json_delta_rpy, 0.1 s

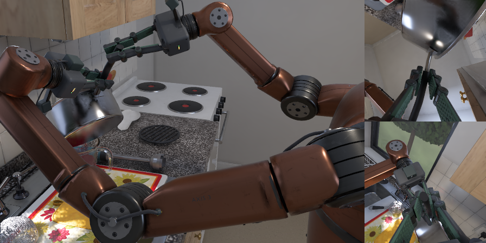R 586 407 1383, 33 89 -30, 79 -8 61, 17. L 647 418 1296, 50 -81 -31, 79 27 55, 16. Camera -190 708 1558, 77 -50 -40, -53 -84 3

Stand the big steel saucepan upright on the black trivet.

{"right": {"position": {"x": -7.5, "y": -1.8, "z": -4.6}, "rotation": {"roll": 0.2, "pitch": -1.3, "yaw": 0.0}, "grip": 0.00}, "left": {"position": {"x": -5.5, "y": -1.2, "z": -2.6}, "rotation": {"roll": 0.4, "pitch": -1.4, "yaw": 0.2}, "grip": 0.00}}
